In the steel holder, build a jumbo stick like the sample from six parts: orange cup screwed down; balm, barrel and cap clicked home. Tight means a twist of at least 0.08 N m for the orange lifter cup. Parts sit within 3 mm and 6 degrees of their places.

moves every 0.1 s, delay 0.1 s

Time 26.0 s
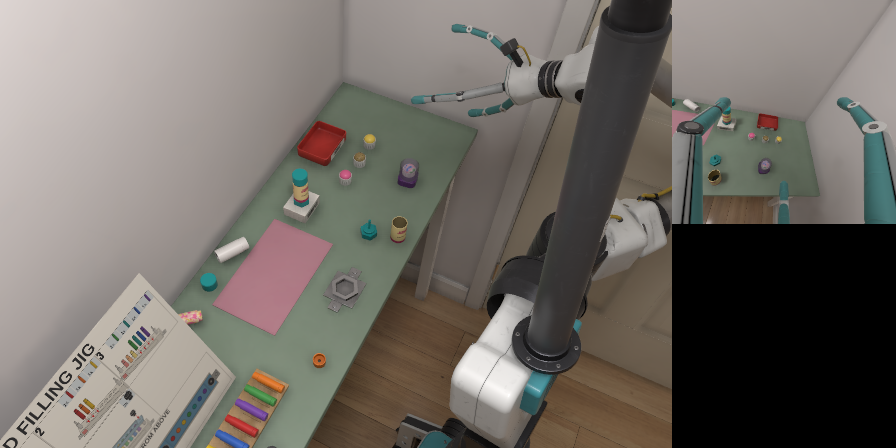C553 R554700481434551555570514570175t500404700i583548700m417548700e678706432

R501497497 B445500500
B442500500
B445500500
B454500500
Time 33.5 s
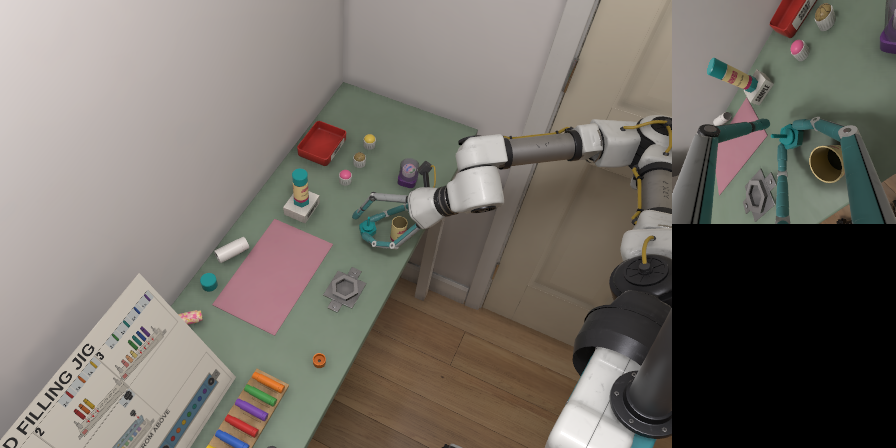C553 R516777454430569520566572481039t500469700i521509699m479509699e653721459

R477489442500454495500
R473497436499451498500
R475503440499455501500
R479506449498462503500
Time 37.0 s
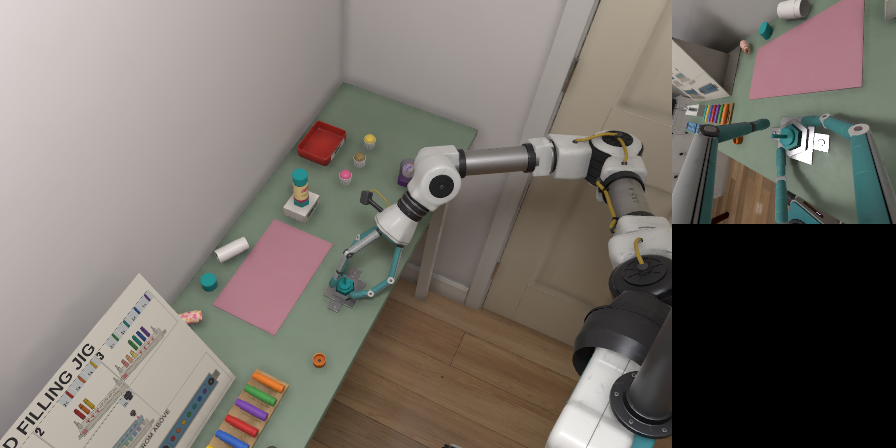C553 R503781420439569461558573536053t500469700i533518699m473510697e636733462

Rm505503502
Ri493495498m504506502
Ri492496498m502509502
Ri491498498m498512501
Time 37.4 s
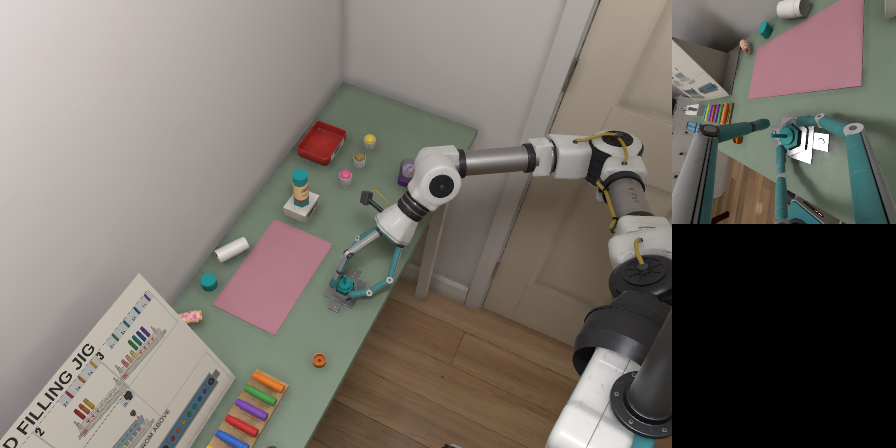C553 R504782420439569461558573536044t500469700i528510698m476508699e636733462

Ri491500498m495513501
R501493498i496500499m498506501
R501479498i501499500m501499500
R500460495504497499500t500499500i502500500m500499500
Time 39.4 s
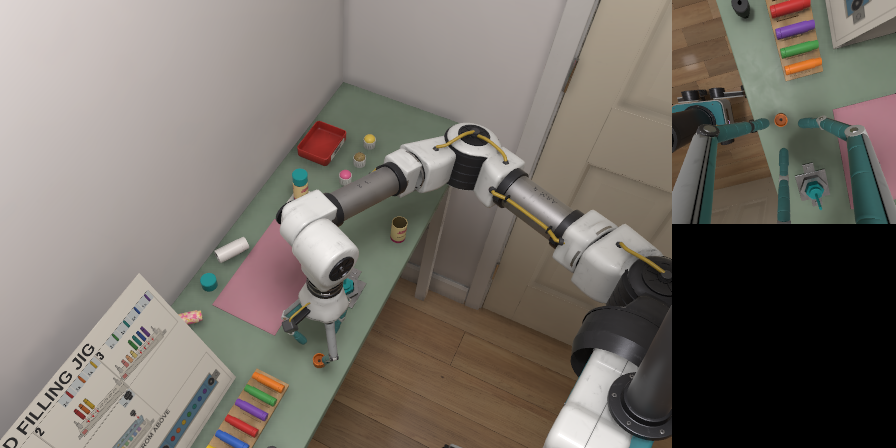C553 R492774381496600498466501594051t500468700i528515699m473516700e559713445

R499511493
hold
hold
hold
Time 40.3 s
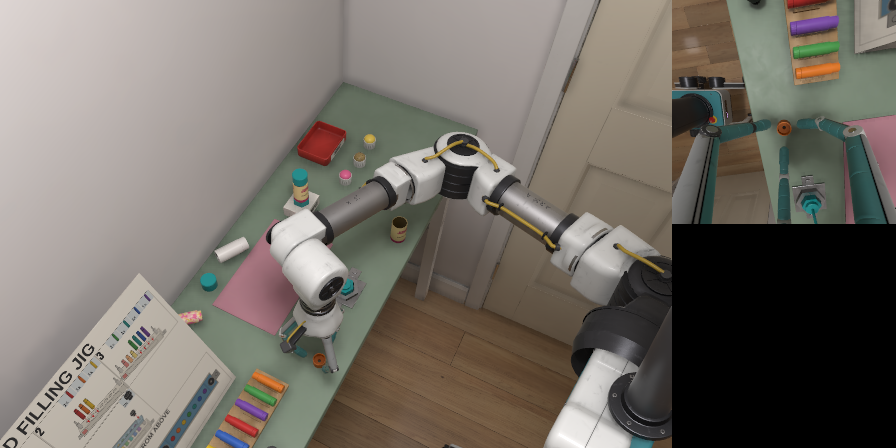C553 R492780379500600500459500591043t500472700i525514699m476514700e555716441

R500509499t500501500i499500500m500499500
hold
hold
Rm499501500
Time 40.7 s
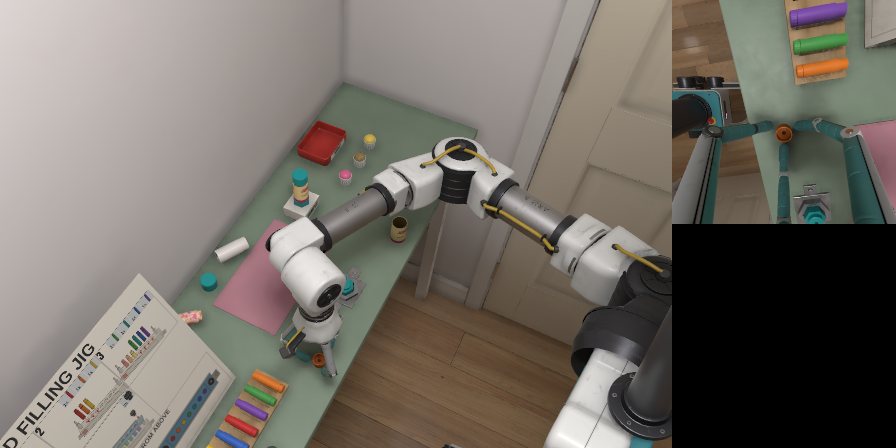C553 R492785379501600500460500592038t500474700i522513699m478512699e555718441

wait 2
Rt500505500i497498500m504498500
hold
Rt500505500i497498500m504498500
Rt500505500i497498500m504498500
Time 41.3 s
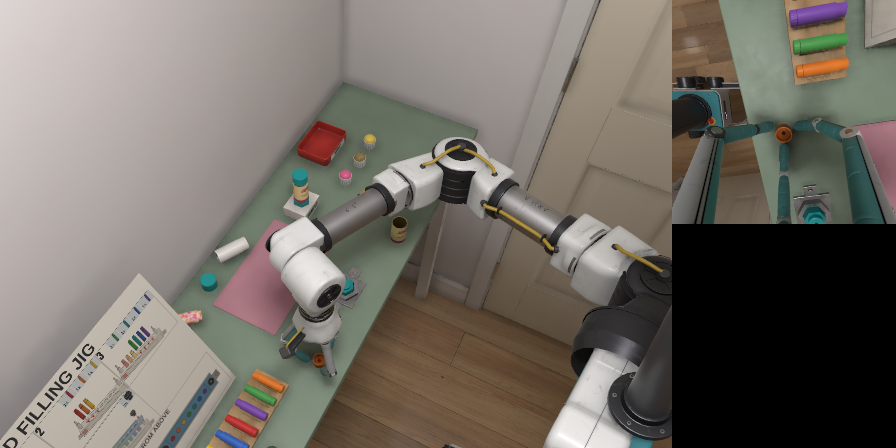C553 R492785379501600500460500592033t500478700i520512699m480512699e555718441

Rt500505500i497498500m504498500
Rt500505500i497498500m504497500
Rt500505500i497498500m504497500
Rt500501500i500500501m501499500
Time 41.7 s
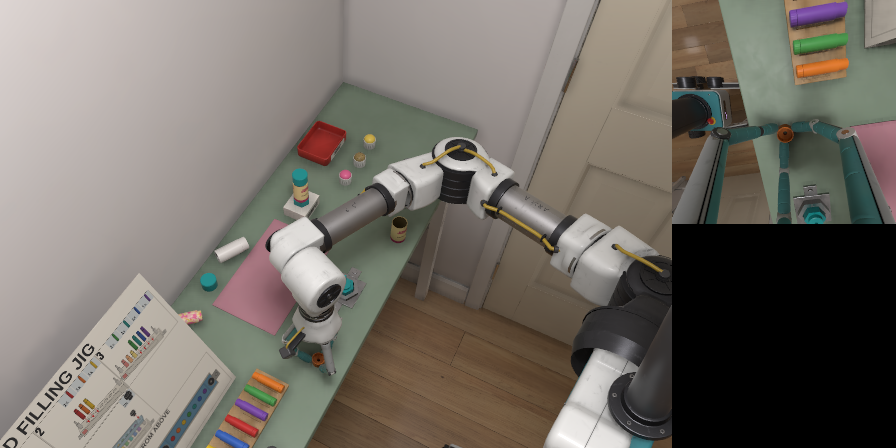C553 R492785379501600500460500592023t500484700i517510699m485509700e555718441

Rt500506498i493496498m508496497
Rt500511495i485492494m515492494
Rt500513495i483490493m516490493
hold
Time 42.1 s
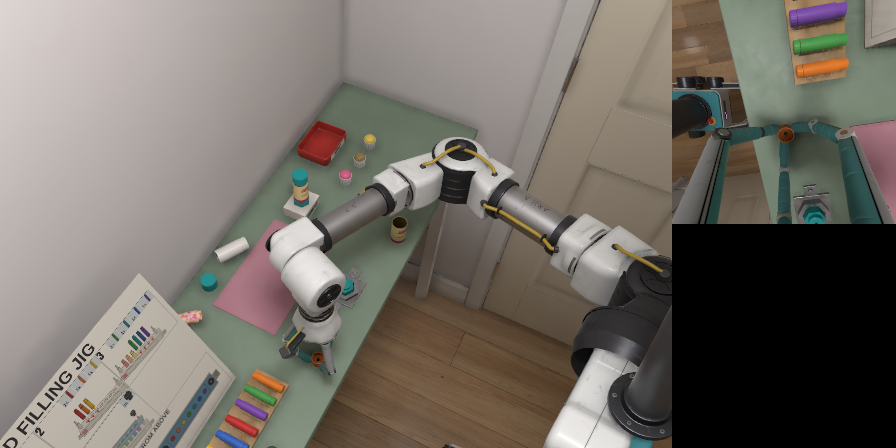C553 R492785379501600500460500592020t500486699i516509699m486509699e555718441

Rm517490493
Ri483491493
Ri482491493
Rt500512496
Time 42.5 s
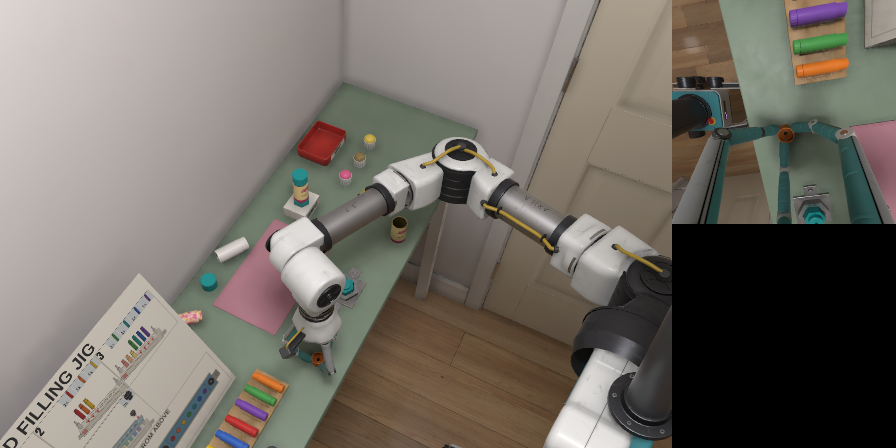C553 R492785379501600500460500592019t500487699i516509699m486509699e555718441

Rm518490493
Ri481490493
R501497499501499500500t500513496m519489493
R501486501501497500500
R502472505500494500500
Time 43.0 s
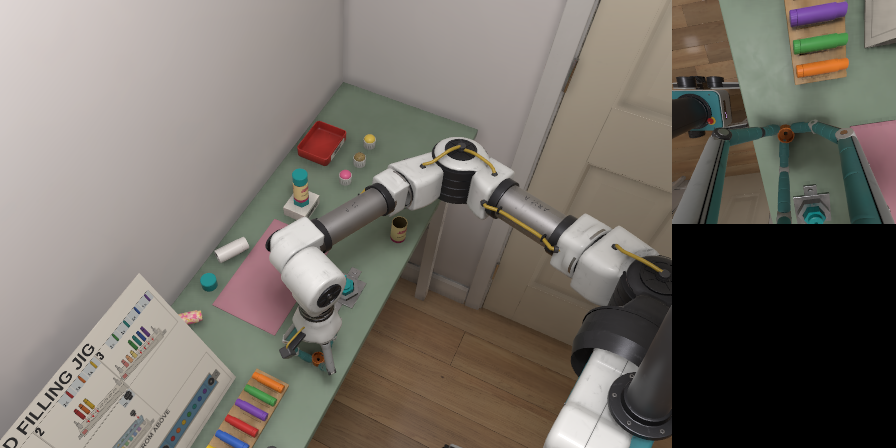C553 R492785379501600500459500591019t500487699i516509699m486508699e555718441

R506461519500485500500
R511458534500476500500
R516464549500469500500m520490492
R519472557500465500500
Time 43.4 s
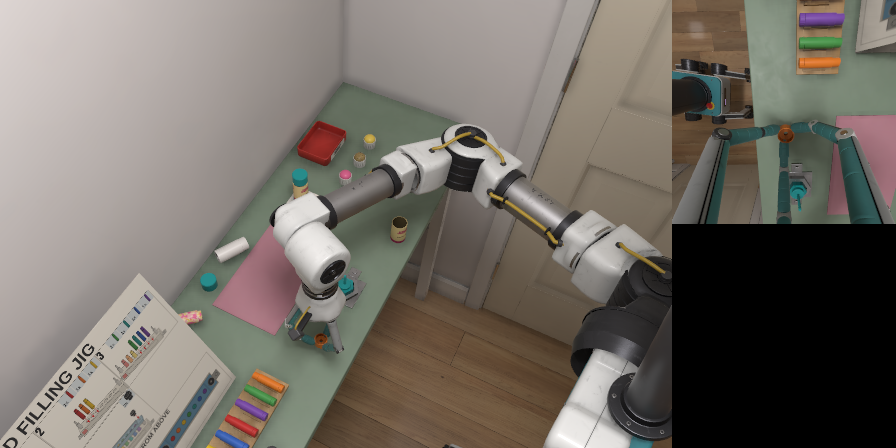C553 R494773386500600500444500583019t500487699i516509699m486508699e558713444

R521481562500464500500
R521488563500464500500
R518493557500468499500
R515498547501472499500
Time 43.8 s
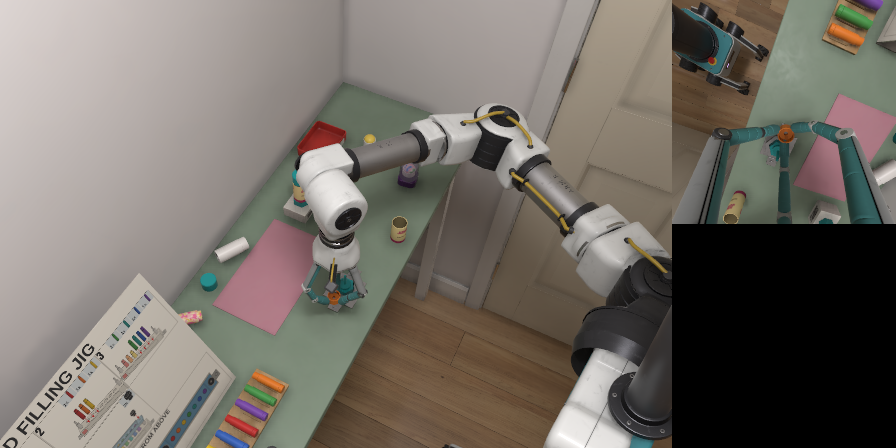C553 R500767407500600500416500554019t500487699i516509699m486509699e572709454

R511502535501478499500
R508503525501483500500
R505502514
R503501506
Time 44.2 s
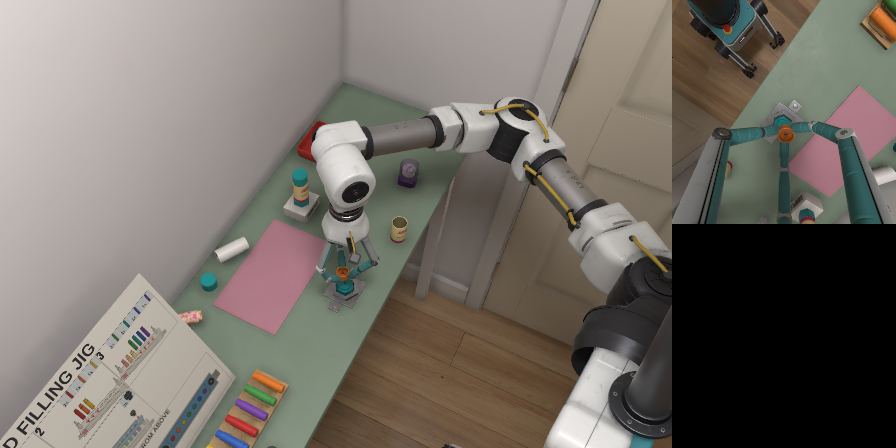C553 R504768419500600500405500532019t500487699i516509699m486509699e581710458

hold
Rt500512496i480491492
R500499499
hold
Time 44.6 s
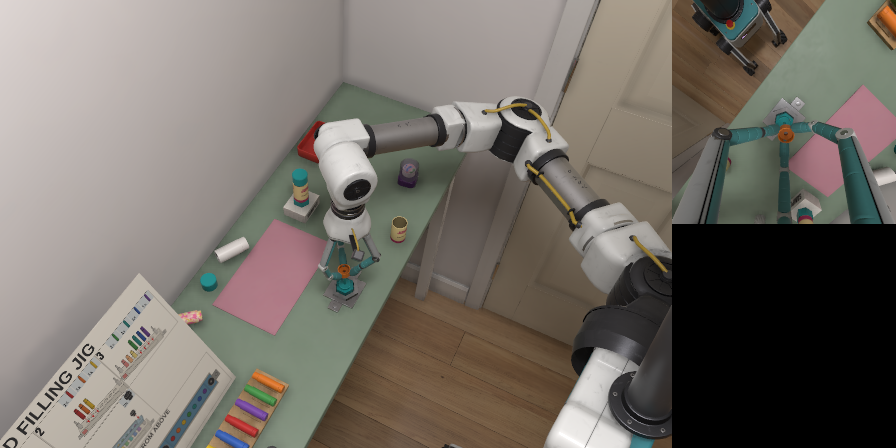C553 R504768420500600500405500530019t500487699i515509699m486509699e583710459

R500500499
R501501499501500501500
R502503499501500502500
R503504499501500503500
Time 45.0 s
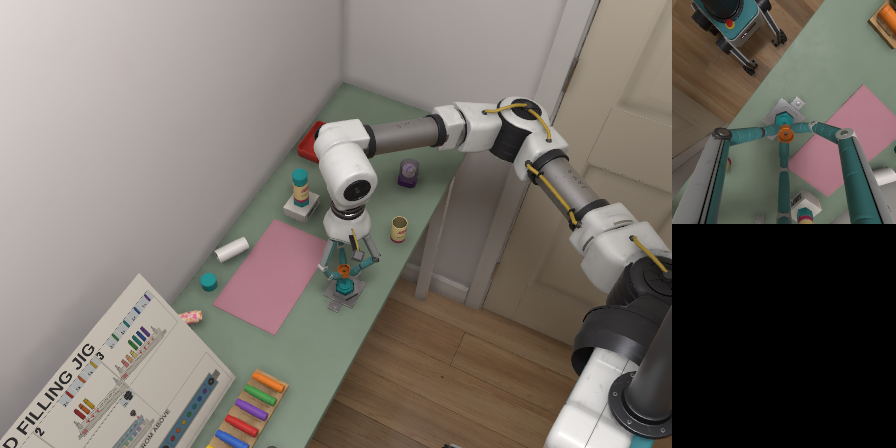C553 R504769420500600501405499530019t500487699i515510699m486509699e583710459

R503505498501500503500
R502505498
R501506498i481490492m521491491
R500506499
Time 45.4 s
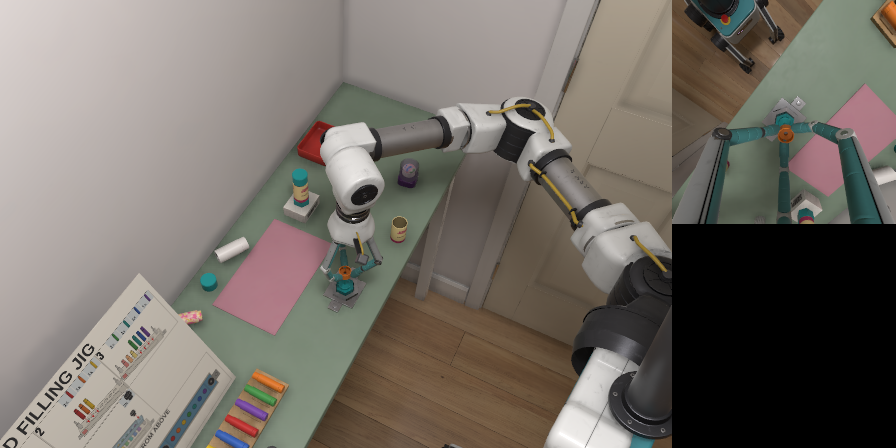C553 R505771420497600502405496530019t500487699i515510699m486509699e585711460

R500505499
Rt500511496m519490492
hold
hold
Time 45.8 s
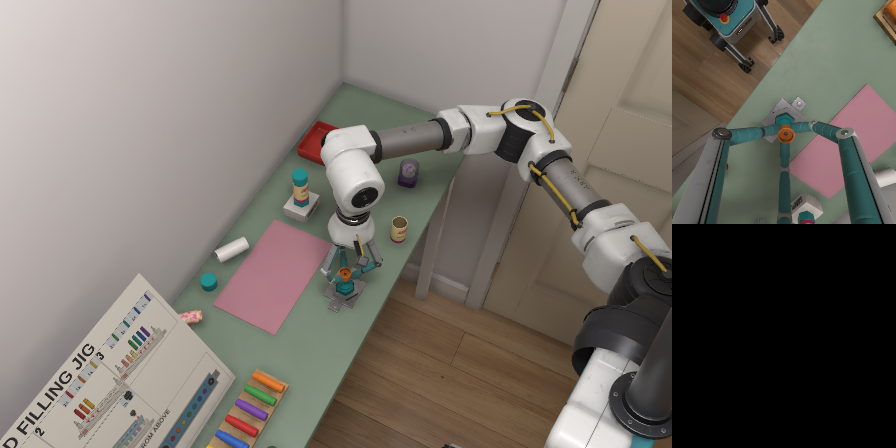C553 R505772420496600502405496530019t500487698i516509699m487509699e585712460

R500501498500516500500
R500501497500535500500
R500501497500555500500e495499498
R499501496500567500500t500511497i479493493
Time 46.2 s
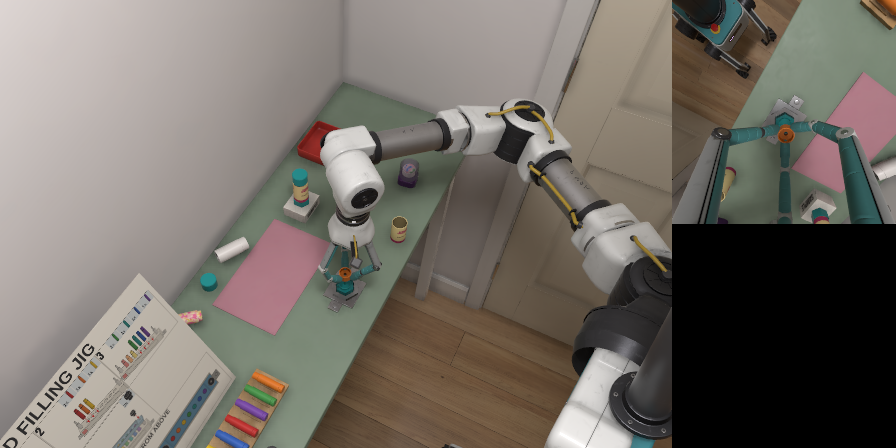C553 R505772420497600502413496549019t500487698i516508698m487510699e585712460

R498501497500574500500
R498501497500577500500
R498501498500579500500
R498501498500579500500
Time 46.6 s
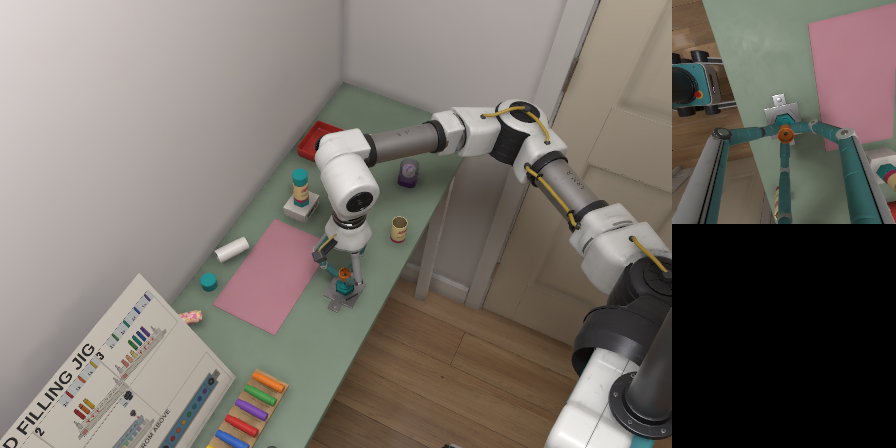C553 R505772419500600504475496597019t500487699i516509698m487509699e583711459

R498502498500579500500
R498502499500579500500
R498501500500579500500m519489493e498502499
R498501500501579500500
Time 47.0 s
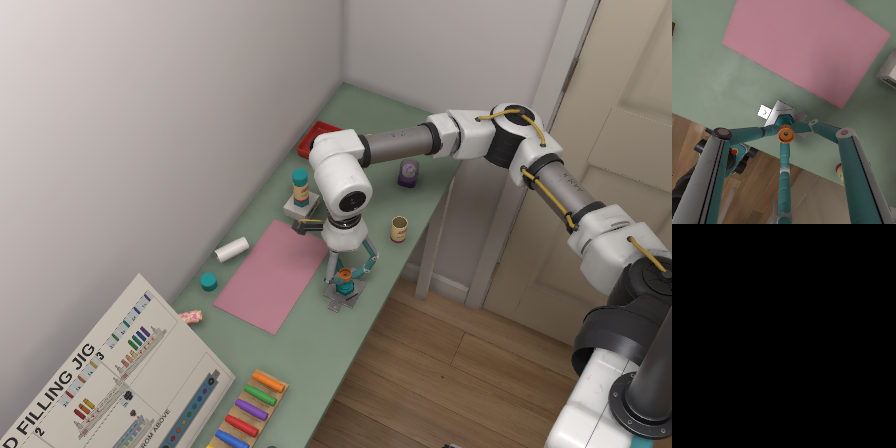C553 R504773419502600502559497581019t500487698i516509698m487509699e580713458

R498501501501578500500
R499502501500578500500
R500502501500579500500
R500502501500579500500
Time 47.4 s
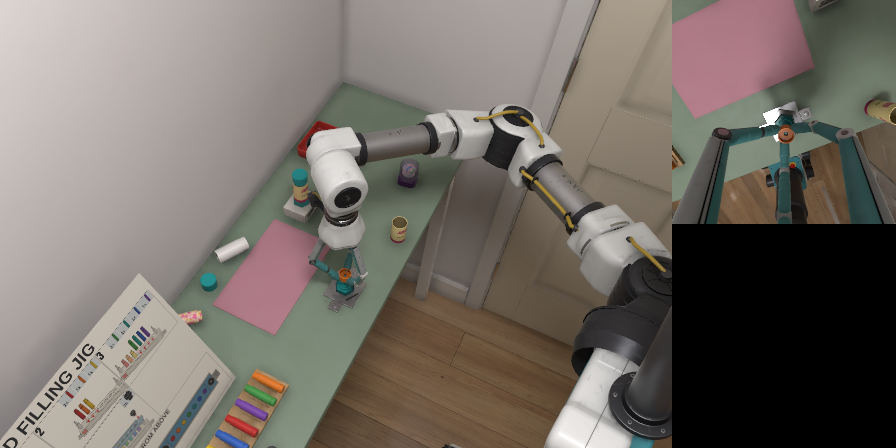C553 R504773420503600500600497507019t500487698i515510698m486509699e580713458

R501501501500579500500
R501501501500579500500
R502502501500579500500
R502502501500578500500
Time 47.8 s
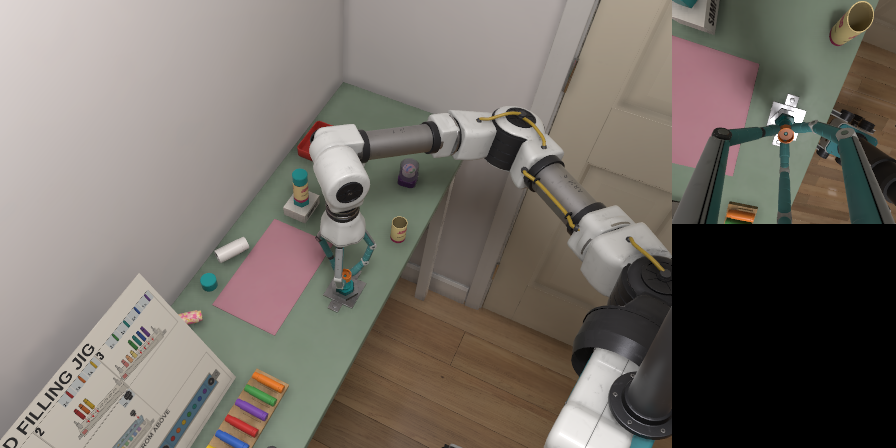C553 R504773420502600497569497428019t500487698i516510698m486509699e582715458

R502502500500578500500e509502503
R502501500500578500500
R503501499500579500500
R503502499500577500500
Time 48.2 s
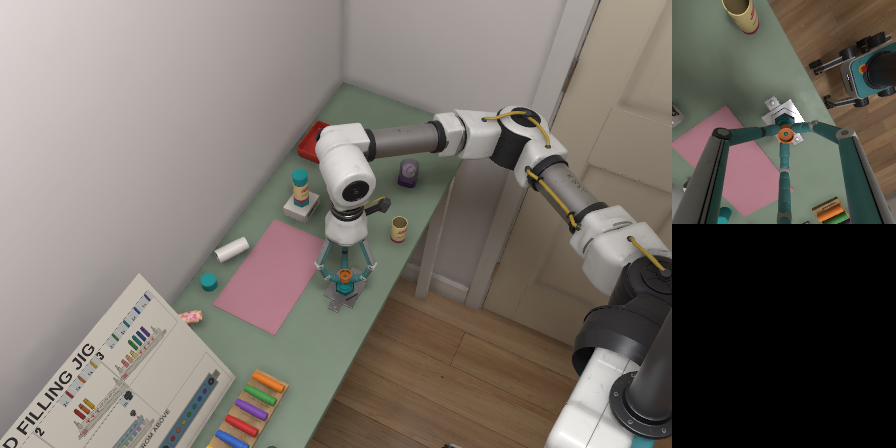C553 R504773421499600497489497401019t500487699i516510699m486509699e584716459

R502502498500569500500
R502501498500557500500
R501501498500538500500
hold
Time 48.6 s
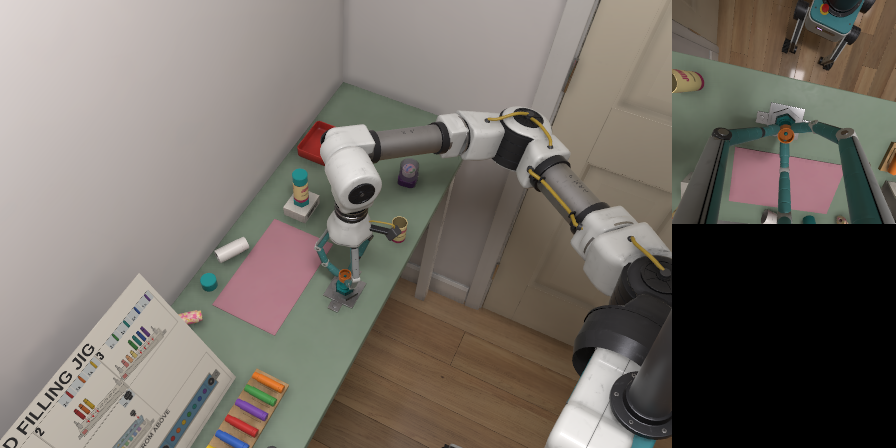C553 R505774421497600498425497434019t500487699i515510698m486509699e585716460

hold
Ri479491492m520489492
hold
hold
R500499499
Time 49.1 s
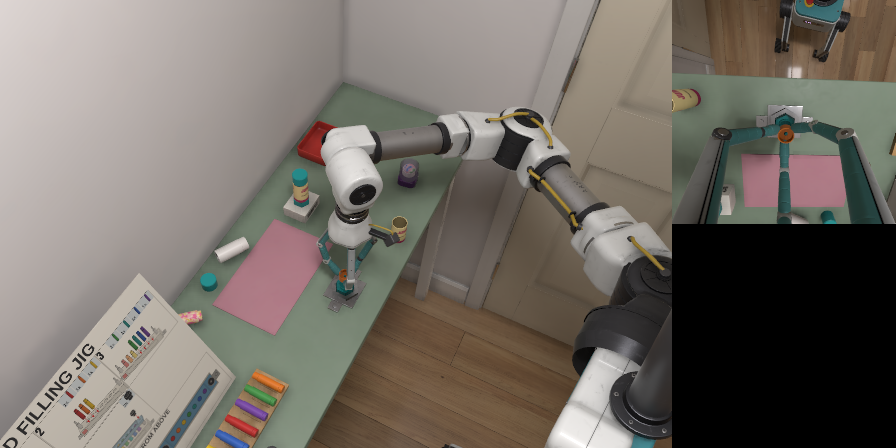C553 R505774421497600498418496443019t500487699i515509698m486509699e586717460

hold
hold
hold
R500499499
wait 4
R500500499t500505499i489496497m510495497
R500501499500499500500t500501500i500500501m500500501
R500501499500498500500t500499500i501500500m499500500
